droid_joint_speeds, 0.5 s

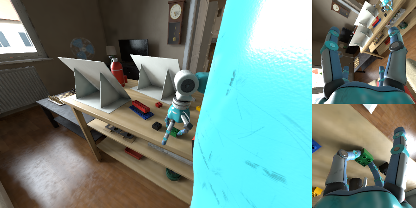R joints -23 49 -6 130 42 -88 34, 215 -396 19, 6 3 -100, 99 -14 5, 25, tips 0 -18 122, 82 0 119, 0 20 122, -83 0 118. L joints 26 48 17 101 -60 92 -150, 421 310 407, 13 -96 -26, -96 -7 -26, 126, tips 0 73 123, 73 0 123, 0 -73 123, -73 0 123. Torso joints 482. Base. Head -60 30. Camera 122 -78 339, 44 -75 -50, -86 -51 0

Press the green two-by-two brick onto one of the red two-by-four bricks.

[0.11, 0.17, 0.29, 0.29, 0.39, -0.34, 0.05, 0.92, 0.000, 0.000, 0.000, -0.008, 0.000, 0.002, 0.000, 0.000, 0.000, 0.009, 0.000, 0.004, 0.00, 0.00, 0.00, 0.00, 0.00, 0.00, 0.00, 0.00, 0.000, 0.000, 0.000, 0.000, 0.000, 0.000, 0.000, 0.000, 0.000, 0.000, 0.000, 0.000, -0.001, 0.000, 0.000, 0.000, 0.00, 0.00]
